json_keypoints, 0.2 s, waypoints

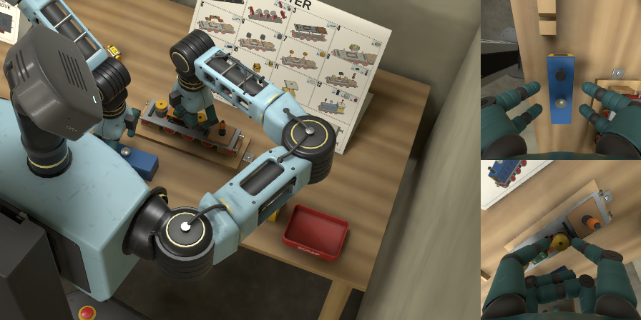R 430 -21 91, 0 0 -100, -40 -92 0, 29, tips 18 -23 131, 19 23 131, -19 -19 81, -19 12 105. L 304 89 63, 0 0 -100, 98 17 0, 54, tips 19 35 118, 19 -35 118, -19 -35 118, -19 35 118. Base. Camera -388 -540 1459, 48 24 -84, 52 -85 6
{"right": {"points": [429.2, -20.6, 211.5, 439.7, 1.9, 91.5, 419.9, -43.3, 91.5], "thumb": [18.5, -22.7, 131.1], "index": [18.6, 22.8, 131.2], "middle": [-18.6, -19.2, 81.0], "ring": [-18.6, 12.0, 104.7]}, "left": {"points": [303.7, 89.2, 182.5, 340.0, 95.4, 62.5, 267.5, 82.6, 62.5], "thumb": [18.6, 35.2, 117.9], "index": [18.6, -34.6, 117.8], "middle": [-18.6, -34.8, 117.8], "ring": [-18.6, 34.9, 117.9]}, "base": [0.0, 0.0, 0.000]}

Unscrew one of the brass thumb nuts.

{"right": {"points": [431.7, -16.9, 213.5, 446.8, 2.3, 93.5, 417.5, -36.6, 93.5], "thumb": [18.5, -22.5, 131.2], "index": [18.6, 22.4, 131.1], "middle": [-18.6, -21.3, 85.3], "ring": [-18.6, 21.1, 91.7]}, "left": {"points": [303.6, 89.2, 182.5, 340.1, 95.5, 62.5, 267.3, 82.6, 62.5], "index": [18.6, -34.0, 117.8], "middle": [-18.6, -35.0, 117.9], "ring": [-18.6, 35.0, 117.8]}, "base": [-0.1, 0.0, 0.000]}
